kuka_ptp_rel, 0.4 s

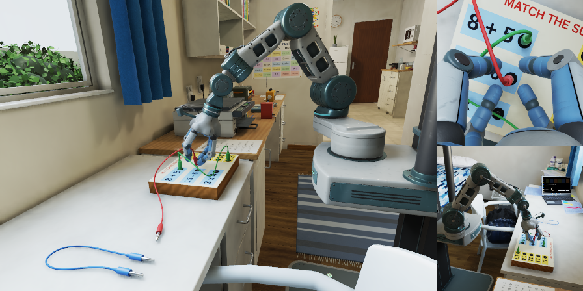R joints 67 -94 27 107 3 23 139, 562 56 846, 37 14 -92, -34 -90 -27, 38, tips 0 -28 158, 29 0 158, 0 29 157, -29 0 157. Torso joints 529. Base. Camera 199 800 1140, 33 -90 -30, -94 -33 -5

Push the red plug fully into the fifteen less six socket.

PTP_REL {A1 -0.13, A2 -0.33, A3 0.08, A4 0.08, A5 0.62, A6 -0.26, A7 -0.23}
GRIP(23.7)
SET_thumb({thumb_x 0.0, thumb_y 8.7, thumb_z 0.1})
SET_index({index_x -8.3, index_y 0.0, index_z 0.5})
SET_middle({middle_x 0.0, middle_y -9.7, middle_z -0.1})
SET_ring({ring_x 8.2, ring_y 0.0, ring_z 0.0})
